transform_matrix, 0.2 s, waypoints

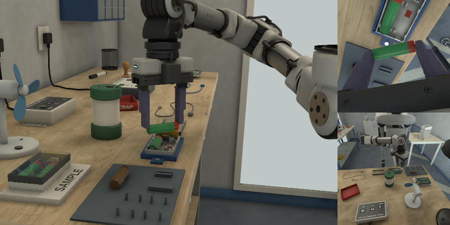R 573 -24 82, -3 3 -100, -82 -58 0, 64. Camera 468 712 291, 12 -96 -25, -99 -13 3
matrix: 0.578 -0.815 -0.029 0.573 -0.815 -0.579 0.033 -0.024 -0.044 0.004 -0.999 0.082; gripper: 0.064

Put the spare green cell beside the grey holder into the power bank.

matrix: 0.847 -0.532 -0.014 0.569 -0.531 -0.847 0.014 -0.038 -0.020 -0.004 -1.000 0.082; gripper: 0.053
